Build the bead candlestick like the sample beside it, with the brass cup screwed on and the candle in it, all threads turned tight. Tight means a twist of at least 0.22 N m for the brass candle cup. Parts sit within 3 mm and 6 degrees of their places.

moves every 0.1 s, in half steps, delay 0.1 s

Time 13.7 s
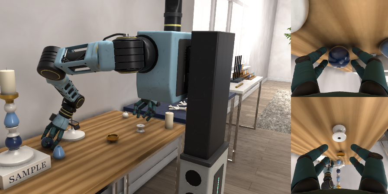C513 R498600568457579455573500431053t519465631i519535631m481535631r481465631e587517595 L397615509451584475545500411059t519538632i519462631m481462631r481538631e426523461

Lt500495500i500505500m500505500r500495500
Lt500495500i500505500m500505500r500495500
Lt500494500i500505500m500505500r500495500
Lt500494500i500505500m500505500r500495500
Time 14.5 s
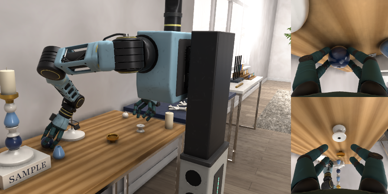C513 R498600568458579455573500431053t519465631i519535631m481535631r481465631e587517595 L397615509451584475545500411040t519526632i519470632m481471632r481527632e426523461

Li500514497m500513497r500490497
L499494498t500493498m500512497
L501472497
L501444497m500512497r500490498
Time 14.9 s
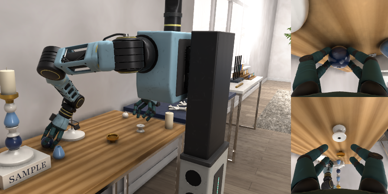C513 R498600568458579455573500431053t519465631i519535631m481535631r481465631e587517595 L397615509451584475545500411037t519526631i519472631m481473631r481526631e426523461

L502412499500504500500t500492498i500512497
L503388503500510500500i500512497m500512497r500489497e485432473
L508376510500524500500t499491498i500514497m500514496r500488497e490420468
L514374518500540500500t499490498i500515496m500515496r500486496
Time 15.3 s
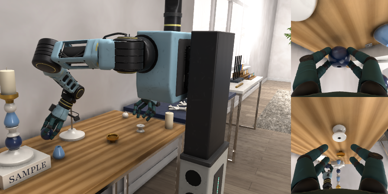C513 R498600568457579455573500431053t519465631i519535631m481535631r481465631e587517595 L397601509451584477543500410036t519525631i519473631m481473631r481526631e424515457

L516376524498554501500
L517376528498560501500
L518376530498560501500
L520380531500562500500e507442457
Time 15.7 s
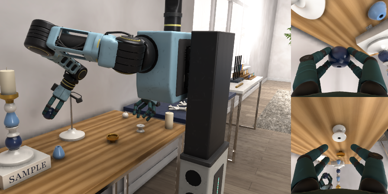C513 R498600568458579455573500431053t519465631i519535631m481535631r481465631e587517595 L399579514446584492515500401036t519525631i519473631m481474631r481526631e423501449

L524386540500566500500e509448462
L529396553500570500500e511456472
L537420569500570500500e509472495
L544444581500568500500e506486517
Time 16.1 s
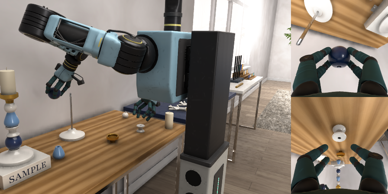C513 R498600568458579455573500431053t519465631i519535631m481535631r481465631e587517595 L403559522447584514474500403036t519525631i519473631m481474631r481526631e424491441

L549472593500566500500e505498535
L548492591500558500500e504506544
L535506564502540499500
L518512530
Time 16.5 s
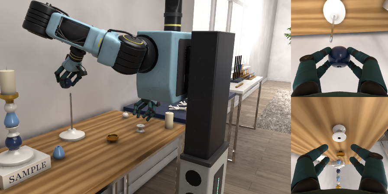C513 R498600568458579455573500431053t519465631i519535631m481535631r481465631e587517595 L412552538457584533438499422036t519525631i519473631m481474631r481526631e425490446

L504510505
hold
hold
hold
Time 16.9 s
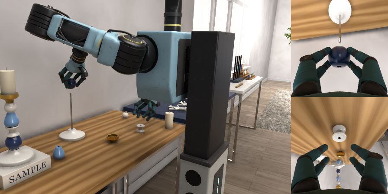C513 R498600568458579455573500431053t519465631i519535631m481535631r481465631e587517595 L414554543461584537431500427036t519525631i519473631m481474631r481526631e425491448

hold
L502510495
L502522493
L502526493
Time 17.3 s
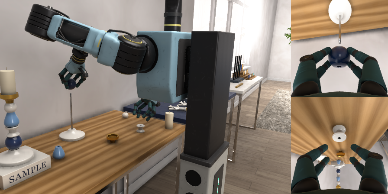C513 R498600568457579455573500431053t519465631i519535631m481535631r481465631e587517595 L414555543460584537432500427036t519525631i519473631m481474631r481526631e425491448

L500520496
L501516497
L501514497
L501514497
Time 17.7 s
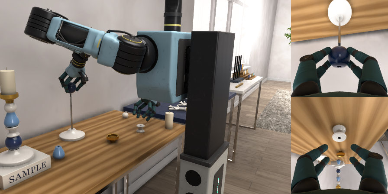C513 R498600568458579455573500431053t519465631i519535631m481535631r481465631e587517595 L414559542461584537432500427036t519525631i519473631m481474631r481526631e425493448

L501514497
hold
hold
hold
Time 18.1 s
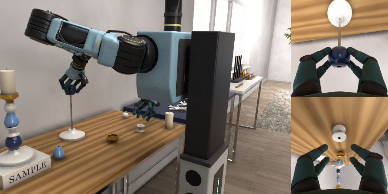C513 R498600568458579455573500431053t519465631i519535631m481535631r481465631e587517595 L414561542461584537432500427036t519525631i519473631m481474631r481526631e424495448

R497516493 L501530497
R491534488 L501562497e498524516
R490542487 L499586498
R491538488 L501590497
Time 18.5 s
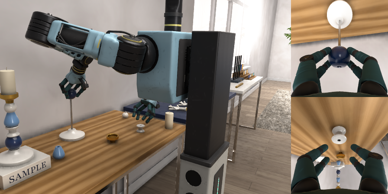C513 R497604567458579455573500431053t519465631i519535631m481535631r481465631e585517596 L414568542460584537432500427036t519525631i519473631m481474631r481526631e424497450

R495532491 L503592497
R496528491e479512506 L503590497
L502592495
L502590495
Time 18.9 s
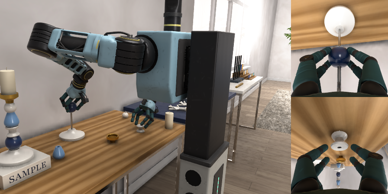C513 R496610566458579455573500431053t519465631i519535631m481535631r481465631e579519598 L413585543461584537432500427036t519525631i519473631m481474631r481526631e423504453

R501500497 L504590494
L504586494e507548523
L504566494
L504544494
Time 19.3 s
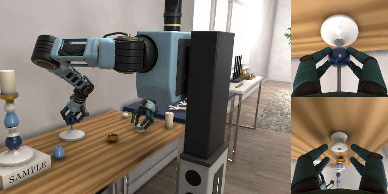C513 R496610566458579455573500431053t519465631i519535631m481535631r481465631e579520598 L413601543461584537432500427036t519525631i519473631m481473631r481526631e424514457

L504520494
hold
hold
hold
hold
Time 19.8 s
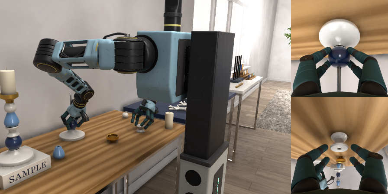C513 R496610566458579455573500431053t519465631i519535631m481535631r481465631e579520598 L414605543461584537432500427036t519525631i519473631m481473631r481526631e425517458

Lt499491498i501514496m501516495r501487497
hold
R501496497
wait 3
Rt500506500i500494500m500494500r500506500 Lt500493499i501511498m501512497r501490498
Rt500501500i500498500m500498500r500502500 Lt500498499i500504499m500504499r500497499
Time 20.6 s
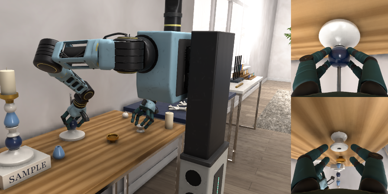C513 R496610566457579455573500431053t519465631i519535631m481535631r481465631e579520598 L414605543461584537432500427036t518525631i519473631m481473631r481526631e425517458

Rt500505499i500492499m500492499r500508499 Lt500501500i500499500m500499500r500501500
Rt500505500i500495500m500495500r500505500 Lt500503500i500497500m500497500r500503500
Lt500505500i500495500m500495500r500505500
Rt500504501i500496501m500496501r500504501 Lt500514500i500487500m500488500r500513500
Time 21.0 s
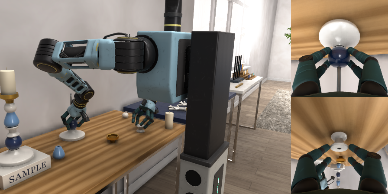C513 R496610566457579455573500431042t519471630i519529630m481529630r481472630e579520598 L414605542461584537432500427039t519527631i519471631m481471631r481528631e425517458

Rt500499500i500501500m500496500r500504500 Lt500512500m500487499
Rt500503499i500495499m500496499r500504499 Lt500507500i500494500m500493500r500508500
Rt500507498i500489497m500491497r500509497 Lm500498500r500503500
Rt500510498i500484496m500488496r500512496 Lm500501500
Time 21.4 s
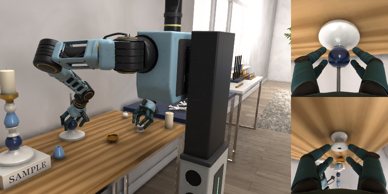C513 R496610566457579455573500431040t519472631i519528631m481524631r481476631e579520598 L414605542461584537432500427063t519539631i519460631m481460631r481539631e425517458

R501494497 L504498494
R501472497t500511498i500484496m500492498r500508498 L524490474
R499444496 L548480452
R493412494m500498500r500502500 L561472431500494500500
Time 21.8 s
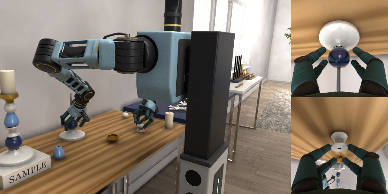C513 R496609566458579455573500431037t519474631i519526631m481513627r481487627e580519598 L415605541461584537431500427063t519539631i519460631m481460631r481539631e424517457

R483394489500502500500 L560472423498486501500
R457394484500504500500 L539476418497466499500e493490471
R429404478500508500500 L516480419497446497500e495492481
R411414474500510500500 L497486420498432494500
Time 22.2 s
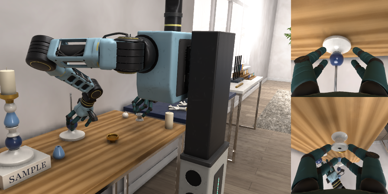C513 R493592564457579456572500430037t519474631i519527631m481511627r481489627e586516596 L425600528457584534438500422063t519539631i519460631m481461631r481539631e422514450

R404420473500512500500e422490530 L489488423498428494500
R403420471498512501500e413476531 L488486423499426496500
R404420468499512503500 L488486423497426497500
R404420468501512502500 L487488421497426497500
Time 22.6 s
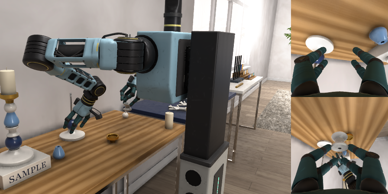C513 R476577560455579459567500426037t519474631i519527631m481511627r481489627e573514601 L424597515450586514476501403063t519539631i519461631m481461631r481539631e421514446

R404420468501512502500 L486492424499426496500
R402422469501514502500 L486500426500426496500
R403422471498514501500 L487510428500428496500
R403424471499514503500 L486522430500428496500e500518477
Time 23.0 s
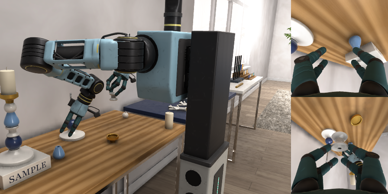C513 R458563555452579463561500421037t519474631i519527631m481511627r481489627e556509603 L421596501452587490521501402063t519539631i519461631m481461631r481539631e421516442

R400428470501512502500 L488530436500432496500e500518478
R395438468501512502500 L494524457501452497500
R393450466501512502500 L498512479
R391466467501514502500
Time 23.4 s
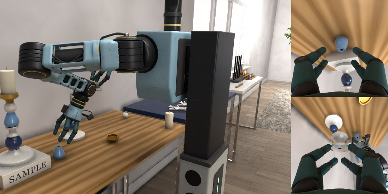C513 R440550550449579466555500416037t519474631i519527631m481511627r481489627e537502601 L419600489462588473558500418063t519539631i519461631m481461631r481539631e421519438

R392480469501514502500
R392494469501512502500
R399504471499512503500e409498441
R430512480e438504457
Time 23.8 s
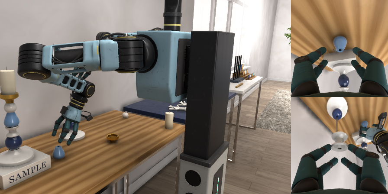C513 R422546545447579470549500413037t519474631i519527631m481511627r481489627e519500592 L419601489462588472560500420063t519539631i519461631m481461631r481539631e421520437

R467514491
hold
hold
hold
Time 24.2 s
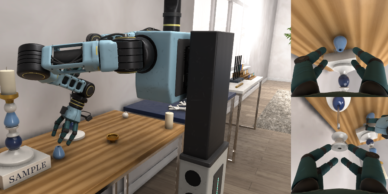C513 R410548541445579472545499411037t519474631i519527631m481511627r481489627e511500587 L419601489462588472560500420063t519539631i519461631m481461631r481539631e421520437

hold
hold
hold
hold
